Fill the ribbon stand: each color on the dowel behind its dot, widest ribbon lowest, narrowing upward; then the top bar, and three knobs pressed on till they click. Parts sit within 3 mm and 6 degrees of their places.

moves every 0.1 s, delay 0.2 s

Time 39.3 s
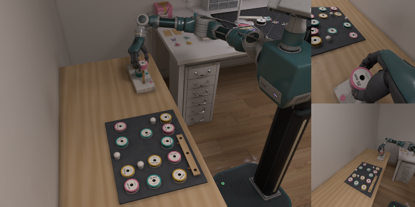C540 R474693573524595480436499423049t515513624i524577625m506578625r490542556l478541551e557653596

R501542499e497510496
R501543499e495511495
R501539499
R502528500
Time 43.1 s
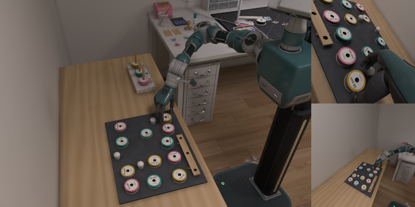C540 R504718504499600499435499424063t515508624i524585625m506586626r490540566l478539559e557660595

R501504499
R501509499500499499500
R501514499
R500515500500500500500
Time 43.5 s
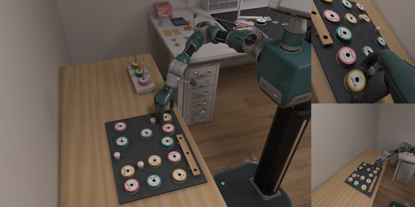C540 R504720504500600499436499423063t515508624i524585625m506586626r490540566l478539559e557661595

R501514500
R502510500
hold
R501501499
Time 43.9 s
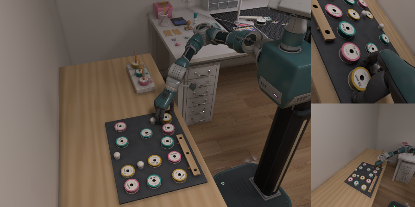C540 R504726504500600499436499424063t515508624i524585625m506586626r490540566l478539559e557663594

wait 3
Rt500505500i500495500m500495500
hold
Ri500495500m500495500
Rt500504500i500495500m500495500
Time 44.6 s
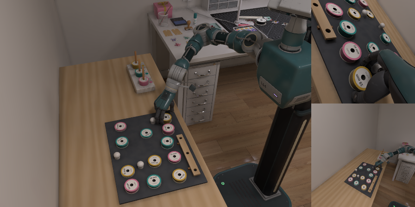C540 R504726504500600499436499424059t515510625i524583626m506583626r490540566l478539559e557663594

Rt500504500i500495500m500495500
Rt500499500i500495500m500494500
Rt500503500i500499500m500499500
Rt501510499i499497500m500497499r500501498l501500499
Rt501517498i499496499m500496498r500500497l501500497
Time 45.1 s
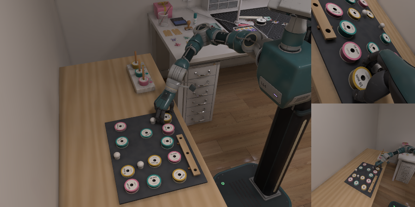C540 R504726504500600499436499424051t515511625i524577626m506577626r490540566l478539559e557663594

Ri499494499m500494498
R501494500t501516498i499491499m500491498r500500497
R501485501r500500497l501501498
R498473508l501501498
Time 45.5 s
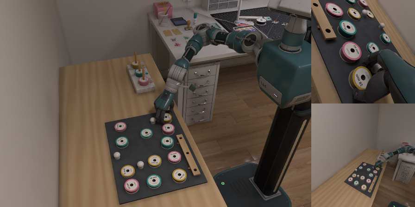C540 R504726504500600499436499424049t515514624i524578625m506578625r490540563l479539556e557663594

R494464520500502500500m500492498r500500497l500501498
R489461532500504500500
R486464540500506500500t500516498r500501497l500500498
R484469545501507500500
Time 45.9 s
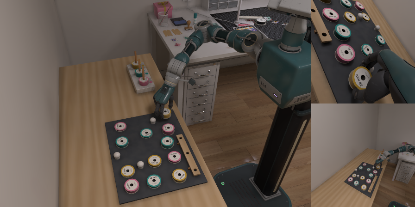C540 R502715509500600499434499425049t515514624i523577626m506578625r490540560l479540554e561655599

R483472547501509500500i500492499r500501498l500501498
R483475548500509500500
R483477549500510500500r500501498
R482479550500511500500
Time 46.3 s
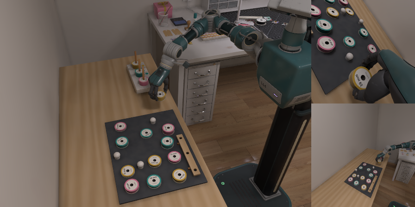C540 R495702528499600500427499432049t515514624i524577626m506578625r490541558l478541552e570644604

R482481550501511500500
R482483551501511500500r499502499l500500499
R482484551501511500500
R482484552500512500500
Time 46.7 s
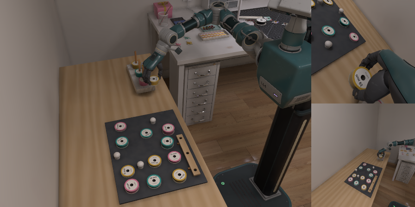C540 R488694548499600500418499443049t515514624i524577626m506578625r490542556l478541551e576637606

R482485551500512500500e506500502
R482487552500511501500
R481489551501511501500
R481491553501511500500
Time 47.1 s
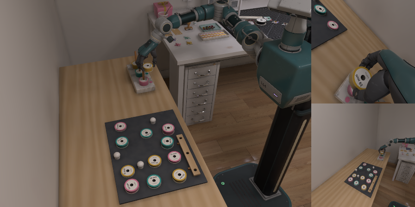C540 R480688569499600499409499458049t515514624i524577626m506578625r490543556l478541551e579636607

R481492552501510500500
R481494553500509500500
R481495552500509501500
R482500552501508501500t502516498
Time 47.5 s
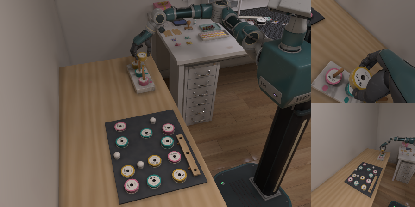C540 R472685591499600500404499471049t515514624i524577626m506578625r490543556l478541551e575638606

R482505550501506501500
R486511541501504500500
R491515527
R497512513501501500500
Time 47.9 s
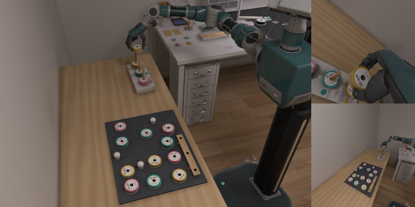C540 R464685612498600499402498481049t515514624i524577626m506578625r490543556l478541551e567645603

R501505504
R502500500
hold
hold
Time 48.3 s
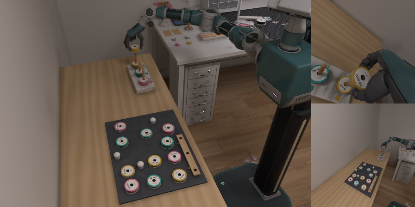C540 R462690617499600500402499482049t515514624i524577626m506578625r490543556l478541551e565647602

R501500499499500500500
R501501499498500500500
R501502499498500500500
R501503499
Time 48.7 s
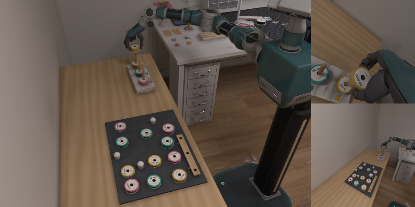C540 R462690617499600499402498482049t515514624i524577626m506578625r490543556l478541551e564647601

R502506499499500500500
R502511499
R502522499
R501532498
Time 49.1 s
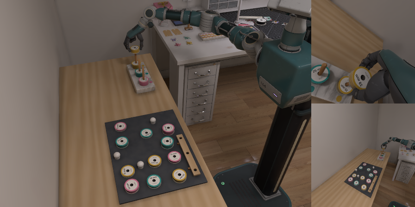C540 R462693617499600497402498482049t515514624i524577626m506578625r490543556l478541551e564648601

R502539499
R502538499
R502529499
R502517499
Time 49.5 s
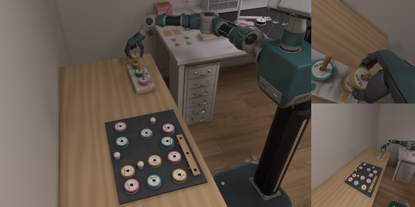C540 R462707617499600497402498482049t516514624i524577626m506578625r490543556l478541551e563651600

R502506499
hold
hold
hold
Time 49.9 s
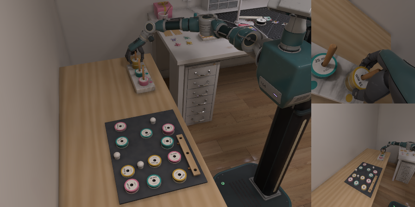C540 R462712617499600498402498482049t516513624i524577626m506578625r490543556l478541551e563652600

Rt500508499i499496499m500496499
Rt499500500i500500501m500499500
Rt500499500i500501500m500501500
R501498499t500499500i500502500m500502500
R501489499t500499500i500502500m500503500
R501477499t500498500i500503500m500503500
R502463498t500494500i500507500m500506500r500498504l500499503
R503456495t500497500i500506499
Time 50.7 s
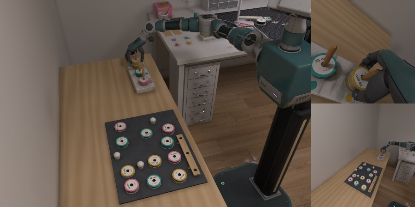C540 R461708617499600498402498482055t515511624i524580626m506581625r490543556l478541551e563651600

R507459483r500498507l501498506
R511468469i500501500m500501500r500500504l501499503
R517479455r500500504
R520488447500499500500l500500502
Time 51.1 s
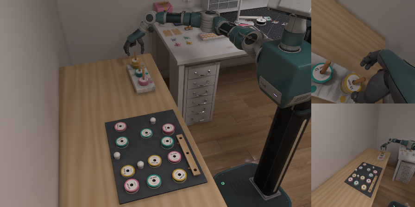C540 R463694613499600497402498482063t515508624i524586625m506586625r490541561l478540555e568645603

R521496443r500500502
R521500442500499500500r500500502
R520502443500499500500l501500502e510493503
R521503443500498500500r500499501
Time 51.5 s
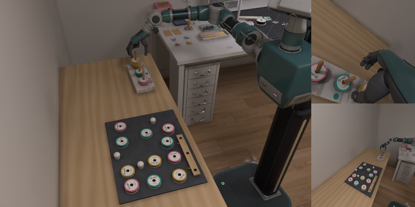C540 R471691589499600498402498481063t515508624i524586626m506586625r490541565l478539558e576636606

R520505443500498500500r500499501
R521507443
R520508443500499500500
R520509443500498500500
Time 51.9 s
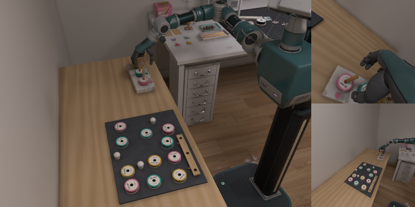C540 R478693570499600499402498479063t515508624i524586626m506586625r490540566l479539559e577635606

R520510443
R520510443500499500500
R520511444500499500500
R520512444500498500500
